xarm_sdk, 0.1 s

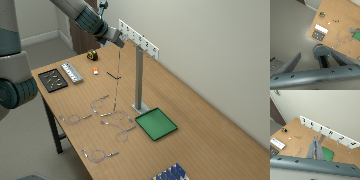R 494 -423 424, 68 -14 -72, -20 -98 0, 6. L 518 131 594, 0 0 -100, 0 -100 0, 128. Camera -414 -867 1039, 70 29 -65, 39 -92 1
right.set_servo_cartesian([494.4, -423.2, 424.5, -180.0, -43.9, -11.3])
right.set_gripper_position(37)
left.set_servo_cartesian([518.1, 131.0, 594.1, -180.0, 0.1, 0.0])
left.set_gripper_position(850)

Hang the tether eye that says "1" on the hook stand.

right.set_servo_cartesian([501.9, -428.8, 418.6, -180.0, -43.9, -11.3])
right.set_gripper_position(0)
left.set_servo_cartesian([518.0, 130.9, 594.1, -180.0, 0.0, 0.0])
